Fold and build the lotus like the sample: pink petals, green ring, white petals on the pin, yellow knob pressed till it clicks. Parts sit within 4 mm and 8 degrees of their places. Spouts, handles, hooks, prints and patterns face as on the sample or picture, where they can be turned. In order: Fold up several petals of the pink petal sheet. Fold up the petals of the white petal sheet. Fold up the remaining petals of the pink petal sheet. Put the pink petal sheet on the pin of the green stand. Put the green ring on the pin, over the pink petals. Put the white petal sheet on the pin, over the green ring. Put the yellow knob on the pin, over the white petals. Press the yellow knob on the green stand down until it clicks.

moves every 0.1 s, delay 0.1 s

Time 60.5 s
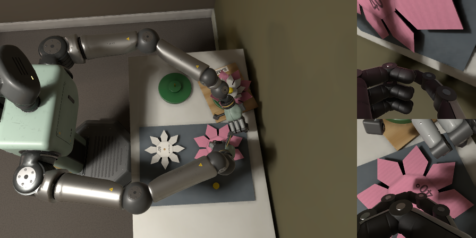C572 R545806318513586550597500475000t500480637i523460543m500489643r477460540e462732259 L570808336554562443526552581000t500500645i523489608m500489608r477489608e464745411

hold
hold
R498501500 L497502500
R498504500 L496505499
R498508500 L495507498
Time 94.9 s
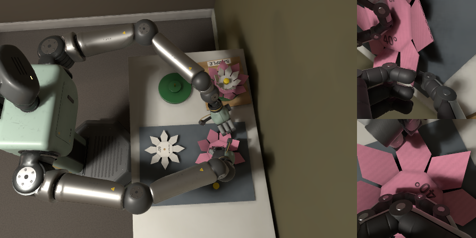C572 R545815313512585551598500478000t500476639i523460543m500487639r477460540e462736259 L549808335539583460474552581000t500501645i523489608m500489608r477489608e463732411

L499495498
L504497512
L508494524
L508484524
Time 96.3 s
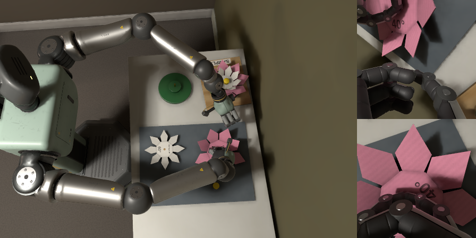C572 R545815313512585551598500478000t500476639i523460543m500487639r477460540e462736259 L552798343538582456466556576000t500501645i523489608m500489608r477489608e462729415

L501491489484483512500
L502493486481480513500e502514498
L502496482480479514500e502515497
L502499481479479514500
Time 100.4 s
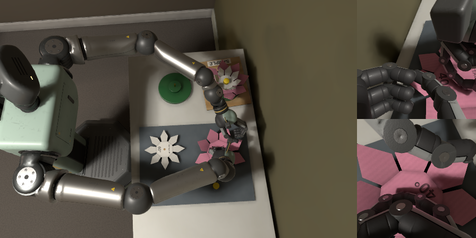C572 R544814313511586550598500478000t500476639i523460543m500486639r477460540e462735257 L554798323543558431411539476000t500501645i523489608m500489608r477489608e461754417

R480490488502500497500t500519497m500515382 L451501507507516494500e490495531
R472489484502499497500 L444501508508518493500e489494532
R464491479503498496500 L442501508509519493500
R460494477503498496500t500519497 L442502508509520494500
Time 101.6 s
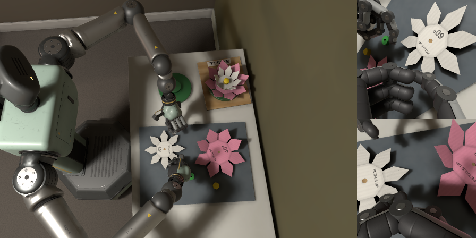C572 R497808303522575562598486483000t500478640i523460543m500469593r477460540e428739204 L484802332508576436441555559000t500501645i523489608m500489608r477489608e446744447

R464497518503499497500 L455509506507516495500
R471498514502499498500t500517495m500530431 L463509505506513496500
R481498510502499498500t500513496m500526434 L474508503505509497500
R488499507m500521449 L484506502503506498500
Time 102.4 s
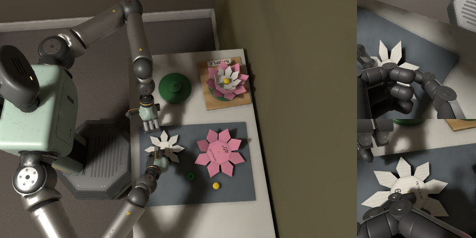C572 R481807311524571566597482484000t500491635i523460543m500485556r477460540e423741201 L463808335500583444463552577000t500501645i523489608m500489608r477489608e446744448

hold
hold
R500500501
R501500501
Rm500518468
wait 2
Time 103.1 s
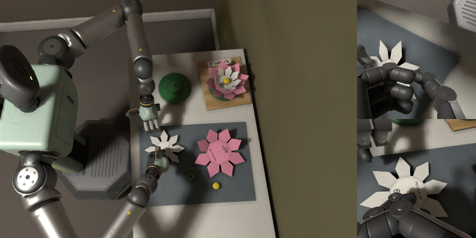C572 R481807311524571566597482484000t500491635i523460543m500485556r477460540e423741201 L463808335500583444463552577000t500501645i523489608m500489608r477489608e446744447

Rt500503500i500517486m500510471r500520484
Rt500486509i500499512m500489491r500499511
Rt500457513i500502560m500481538r500500559
Rt500440508i500542599m500512586r500537599
Rt500440500i500607594m500572600r500600599
Rt500459494m500596584r500614562
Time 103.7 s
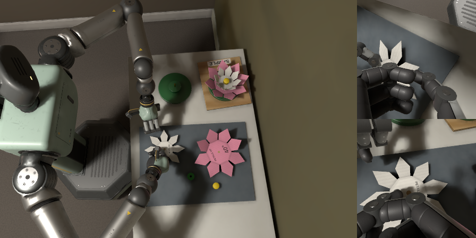C572 R481807311524571566597482484018t500439649i523483635m500475610r477478630e423741201 L463808335500583444463552577000t500501645i523489608m500489608r477489608e446744447

Rt500479494m500603535
Rt500494497i500537495m500554492r500543496
Rt500501500i500521494r500520494
Rt500508504i500510497m500502500r500507498
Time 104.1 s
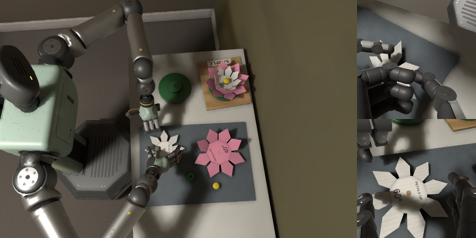C572 R481807311524571566597482484126t500419643i523566649m500576647r477567649e423741201 L463808335500583444463552577000t500501645i523489608m500489608r477489608e446744447

Rt500533511i500490504m500482507r500495503
Rt500566510i500463509m500458511r500468509
Rt500594495i500450508m500446509r500446508
Rt500595477i500453504m500450504r500447504
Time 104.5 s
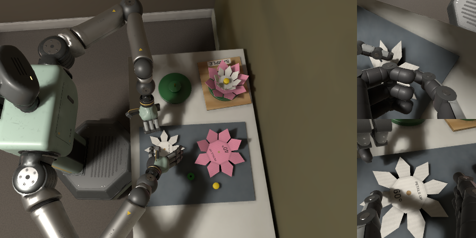C572 R481807311524571566597482484081t500455655i523552655m500553655r477556654e423741201 L463808335500583444463552577000t500501645i523489608m500489608r477489608e446744447

Rt500569474i500470500r500463500
Rt500541477
Rt500518488i500484497m500478497r500482496
Rt500511490i500443462m500430462r500443459
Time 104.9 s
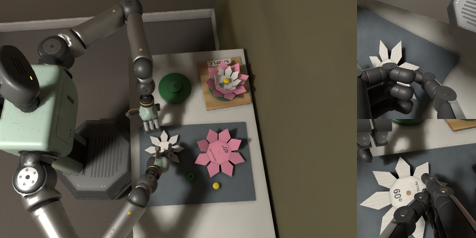C572 R481807311524571566597482484000t500518644i523515656m500530658r477512656e423741201 L463808335500583444463552577000t500501645i523489608m500489608r477489608e446744447

Rt500499492i500438401m500422400r500441397
Rt500490490i500485371m500461366r500491370
Rt500493487i500527395m500480366r500533396
Rt500500489m500487368r500546450
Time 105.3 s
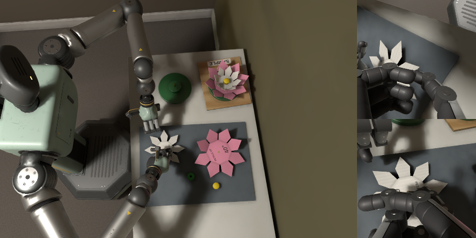C572 R481807311524571566597482484000t500495644i523460544m500503651r477460541e423741201 L463808335500583444463552577000t500501645i523489608m500489608r477489608e446744447

Rt500502493
Rt500507493i500532479m500501374
Rm500504375
R499501500t500510494 L499501501
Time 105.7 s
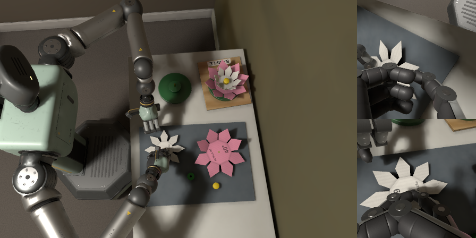C572 R481807311524571566597482484000t500484640i523460543m500493646r477460539e423741201 L463808335500583444463552577000t500501645i523489608m500489608r477489608e446744447

R499503500t500511495m500509378 L498504501
R499506500t500513496m500510378 L498507501
R499509500500499499500t500514496 L498507501
R499512500t500517497 L498507502
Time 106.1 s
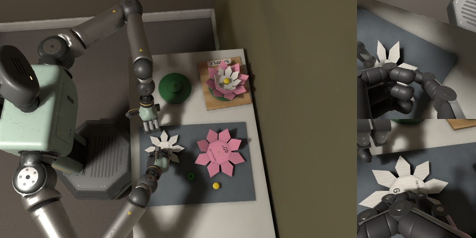C572 R481810311524571566597481485000t500481637i523460543m500489644r477460539e423743201 L462810336500583444463552577000t500501645i523489608m500489608r477489608e445746448

R499513500t500516497 L498507502
R498512500e503501502 L498507502
R499509500e502501502 L498507502e500501500
R499505500500500500500 L498508500
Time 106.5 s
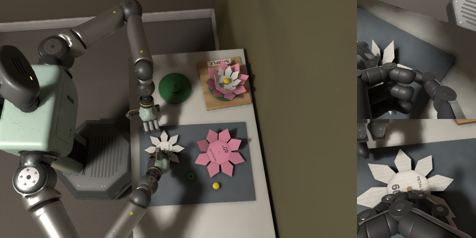C572 R481814311524570567597481485000t500481637i523460543m500489643r477460539e424744201 L462813336500583444463552577000t500501645i523489608m500489608r477489608e445747448

R499506500500500501500 L500508498
Rm500512379 L502508495500501500500
L504503492
L504500489
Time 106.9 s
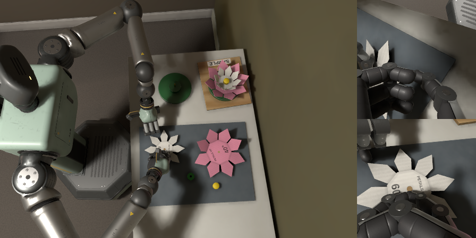C572 R481814311524570567597481485000t500481637i523460543m500489643r477460539e424744201 L462816335499583444464552578000t500500645i523489608m500489608r477489608e446749446

L504498488
L504493489
L505486492
L507482493
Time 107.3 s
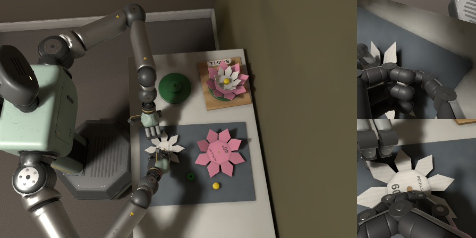C572 R481814311524570567597481485000t500481637i523460543m500489643r477460539e424744201 L464815330499583444464552578000t500500645i523489608m500489608r477489608e450748442

Rt500516498 L510482491
L513484489
L514487487
L515491486
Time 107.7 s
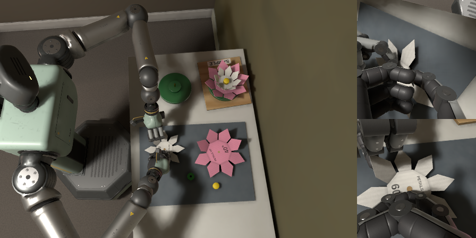C572 R481814311524570567597481485000t500480637i523460543m500489643r477460539e424744201 L469808326499583444464552578000t500500645i523489608m500489608r477489608e453744437

L514495487
Rt500514498 L510498491e507495488
L505499496
Rt500517498 L494500505500500499500
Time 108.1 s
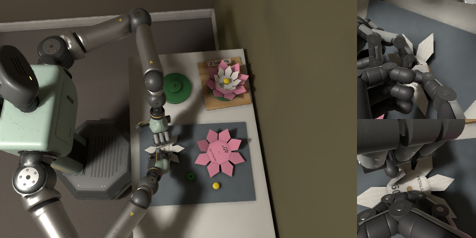C572 R481814311524570567597481485000t500480637i523460543m500488643r477460539e424744201 L475806321499583444464552578000t500500645i523489608m500489608r477489608e456742432

R498506500t500515497 L480501518500500498500
Rt500515498 L476501527501499496500
L480503530502499494500
L492506529502500493500
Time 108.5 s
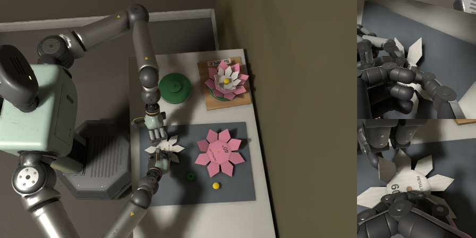C572 R481814311524570567597481485000t500480637i523460543m500488643r477460539e424744201 L467807330505584446466552578000t500500645i523489608m500489608r477489608e450743442

Rm500513379 L506511529503501492500
L518514527503501492500
L525516523503500493500
L523516515502500494500
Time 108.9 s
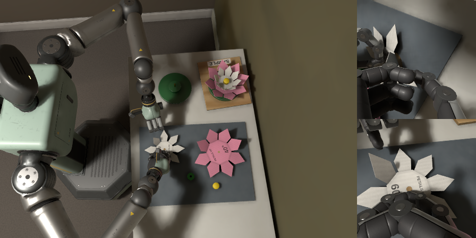C572 R481814311524570567597481485000t500480637i523460543m500488643r477460539e424744201 L472812341513585449472553580000t500500645i523489608m500489608r477489608e444745450

L512512503
L504508496e504501496
L502503491
L503499488
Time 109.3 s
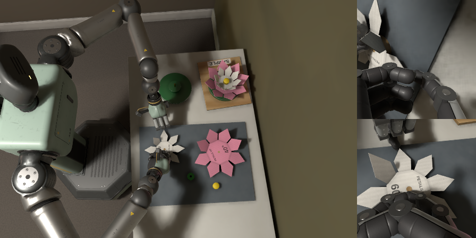C572 R481814311524570567597481485000t500480637i523460543m500488643r477460539e424744201 L477817341516585449475553581000t500500645i523489608m500489608r477489608e445746448

R498506500 L503498487
L502493488
L501485490
L500481489
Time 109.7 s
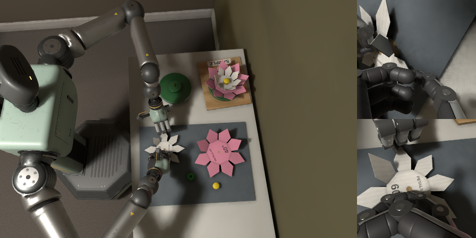C572 R481814311524570567597481485000t500480637i523460543m500488643r477460539e424744201 L478815337516585450474553581000t500500645i523489608m500489608r477489608e449745444

L500482486
L500485483
L500487481
L500491480
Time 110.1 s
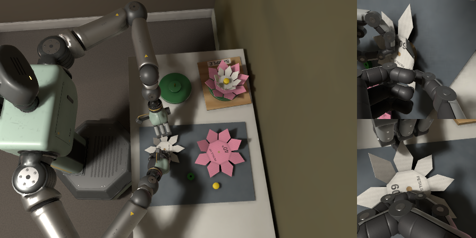C572 R481814311524570567597481485000t500480637i523460543m500488643r477460539e424744201 L478807329516585450474553581000t500500645i523489608m500489608r477489608e453742438

L501496480
L501499485
hold
L499500507
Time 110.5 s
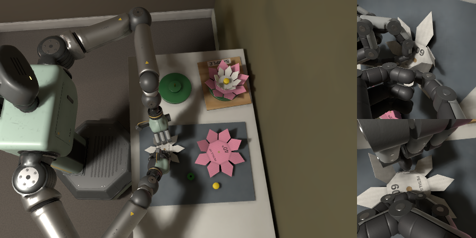C572 R481814311524570568597481485000t500480637i523460543m500488643r477460539e424744201 L479806323516585450474553581000t500500645i523489608m500489608r477489608e456741432

L498500521e490496519
L498500531e485497526
L498499534
L498499526
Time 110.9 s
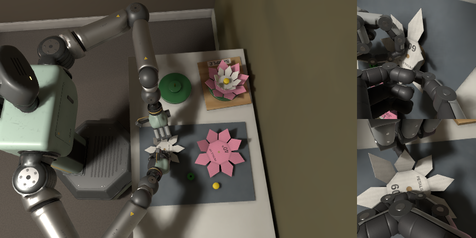C572 R481814311524570567597481485000t500480637i523460543m500488643r477460539e424744201 L478806334516585450475553581000t500500645i523489608m500489608r477489608e450741442

L499500512
hold
hold
hold
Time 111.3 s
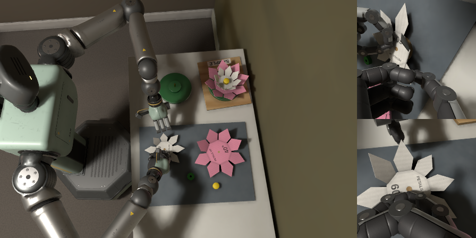C572 R481814311524570567597481485000t500480637i523460543m500488643r477460539e424744201 L478806337516585449475553581000t500500645i523489608m500489608r477489608e448741445

L509503504500507500500
L518507507500514500500
L521509508500516501500
L520509506500517500500
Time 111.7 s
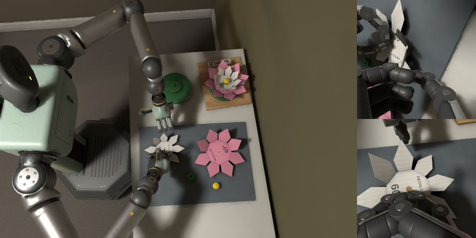C572 R481814311524570567597481485000t500480637i523460543m500488642r477460539e424744201 L483808339509585448485553584000t500500645i523489608m500489608r477489608e449742444

L520509502500518500500
L520509498500517500500
L521509495500517500500
L519510495500516500500
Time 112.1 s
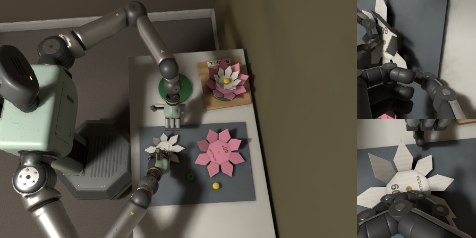C572 R481814311524570567597481485000t500480637i523460543m500488642r477460539e424744201 L493813339493585447510553584000t500500645i523489608m500489608r477489608e454742436

L510510496500510500500
L502509496
L497505493
L496501490e504498493
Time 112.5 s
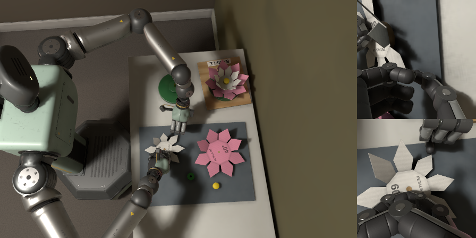C572 R481814311524570567597481485000t500480637i523460543m500488642r477460539e424744201 L495817337488585448517553583000t500500645i523489608m500489608r477489608e457743431

L496499488
L495497488500500499500
L494490491
L494483493
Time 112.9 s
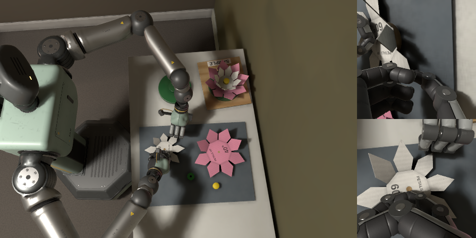C572 R481814311524570567597481485000t500480637i523460543m500488642r477460539e424744201 L493815331489585448518553583000t500500645i523489608m500489608r477489608e458741429

L492481491
L488482488
L487485487
L487489486
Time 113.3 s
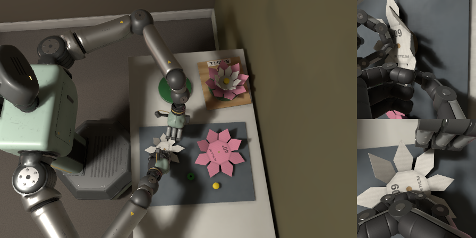C572 R481814311524570567597481485000t500480637i523460543m500488642r477460539e424744201 L490808327489585448518553583000t500500645i523489608m500489608r477489608e458739428

L486494486
L487497487
L492499492
L498500499
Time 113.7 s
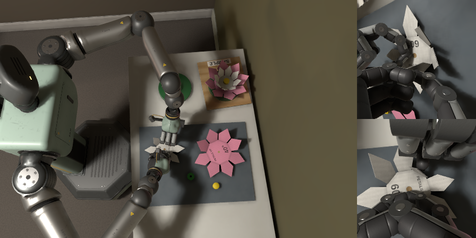C572 R481814311524570567597481485000t500480637i523460543m500488642r477460539e424744201 L484806321489585448518553583000t500500645i523489608m500489608r477489608e459739425

L508500510500502500500
L517500519500504500500
L521500523500509500500
L521501521500514500500
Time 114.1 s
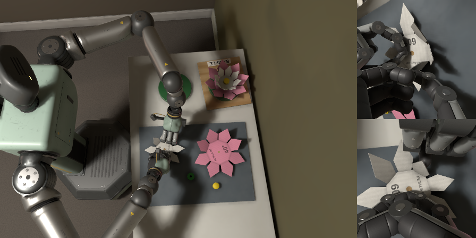C572 R481814311524570567597481485000t500480637i523460543m500488642r477460539e424744201 L489806326487585449521553582000t500500645i523489608m500489608r477489608e459737426

L523504510500516500500
L525509497500516500500
L524511487501517500500
L521513483501517500500
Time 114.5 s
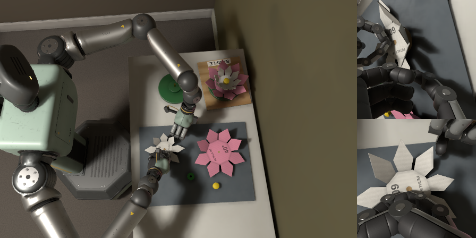C572 R481814311524570567597481485000t500480637i523460543m500488642r477460539e424744201 L500810328473585454542553573000t500500645i523489608m500489608r477489608e464733410

L518513480500516500500
L515513479500515499500e501498427
L507511485500509499500
L499508494500503499500
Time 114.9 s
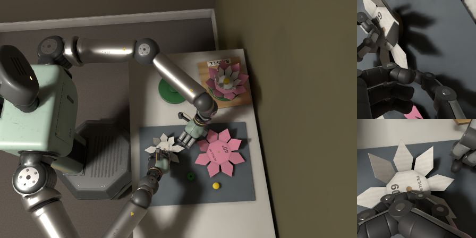C572 R481814311524570568597481485000t500480637i523460543m500488642r477460539e424744201 L506815320464585461556553563000t500500645i523489608m500489608r477489608e465732383

L493505499
L490501498
L488500495
L487497495
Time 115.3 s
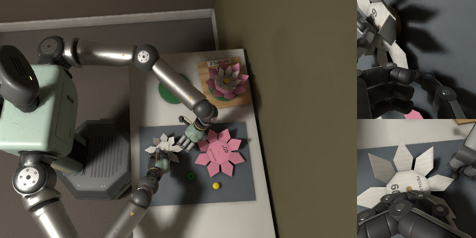C572 R481814311524570567597481485000t500480637i523460543m500488642r477460539e424744201 L503817318464585461557553563000t500500645i523489608m500489608r477489608e465733387

L488490497
L489483500
L487480500
L484482500
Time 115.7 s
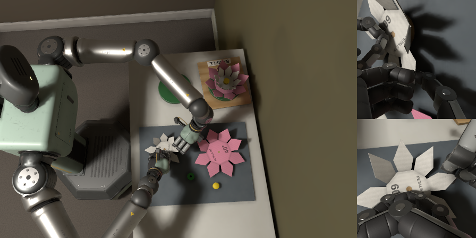C572 R481814311524570568597481485000t500480637i523460543m500488642r477460539e424744201 L499812317465585461557553563000t500500645i523489608m500489608r477489608e465731392

L481486500
L480489500
L479493500
L481497500
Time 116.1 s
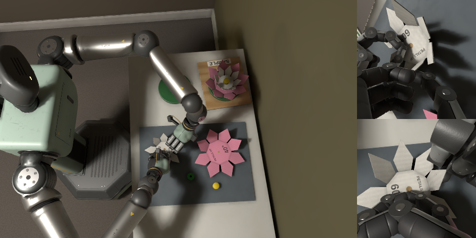C572 R481814311524570568597481485000t500480637i523460543m500488642r477460539e424744201 L491806316465585461557553563000t500500645i523489608m500489608r477489608e465729400

L488500500
L499500501
L518500501
L536499502
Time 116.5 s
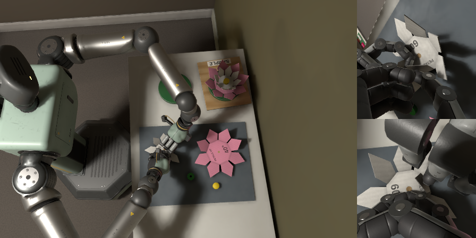C572 R481814311524570567597481485000t500480637i523460543m500488642r477460539e424744201 L490806317464585461557553563000t500500645i523489608m500489608r477489608e465730400

L537488502
L529479502
L515482502
L504493502
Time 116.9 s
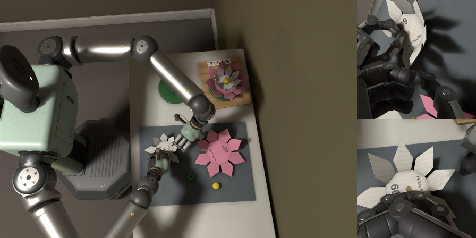C572 R481814311524570568597481485000t500480637i523460543m500488642r477460539e424744201 L503800317464585461557553563000t500500645i523489608m500489608r477489608e464724387

hold
hold
hold
hold
R498504500 L500497501
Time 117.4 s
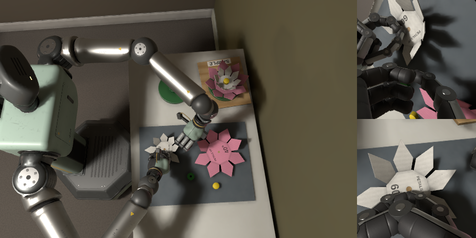C572 R481814311524570567597481485000t500480637i523460543m500488642r477460539e424744201 L503800317464585461557553563000t500500645i523489608m500489608r477489608e464724386

R497501499 L501495502e499494498
R497495497 L501493504e498491499
R496489495 L501492505e499494499
R496484494 L501492505e499495497
